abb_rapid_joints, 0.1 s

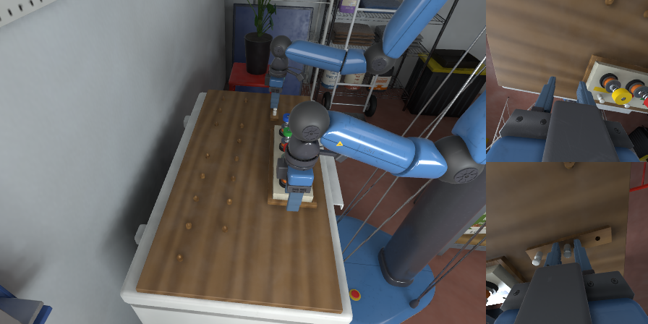R joints 14 11 83 0 -95 -7, 495 -316 45, 0 0 -100, -11 -99 0, 27. L joints 3 4 106 0 -111 0, 452 234 123, 0 0 -100, 5 -100 0, 44. Torso joints 815. Base. Camera 541 684 654, 5 -72 -69, -100 -10 2
T_ROB_R: MoveAbsJ [13.6,11.3,83.3,0.0,-94.7,-7.1], vmax, fine, tool0;
T_ROB_R: g_MoveTo 27.1;
T_ROB_L: MoveAbsJ [2.9,4.1,106.5,0.2,-110.7,-0.1], vmax, fine, tool0;
T_ROB_L: g_MoveTo 43.8;
Set_torso [814.8];
Set_base [0.0,0.0,0.0];

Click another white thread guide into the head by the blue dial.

T_ROB_R: g_MoveTo 0.0;
